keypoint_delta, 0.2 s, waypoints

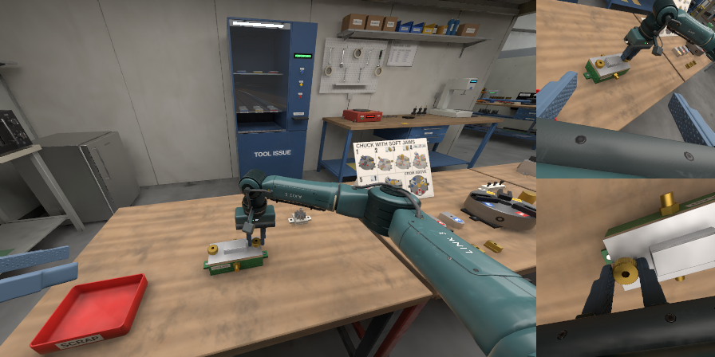R -37 434 406, 0 100 1, -99 0 -12, 28. L -303 229 174, 62 39 68, 78 -34 -52, 110. Base. Camera 505, 0 46 89, 100 0 0

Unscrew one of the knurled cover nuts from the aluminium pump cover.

R499501500471501505533501494 L500500500 B500500500
